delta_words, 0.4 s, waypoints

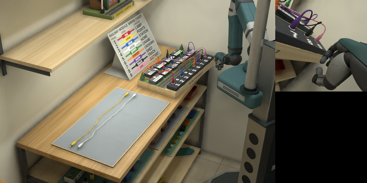R 486 1235 2330, -9 91 41, -19 -42 89, 5, tips 17 33 106, 18 61 108, 7 44 74. Base. Camera 2102, 0 52 85, 100 0 0

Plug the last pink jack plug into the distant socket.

R left 10 down 30 away 2 ccw 1 close 5t500504500i500492500m500500500 B500500500
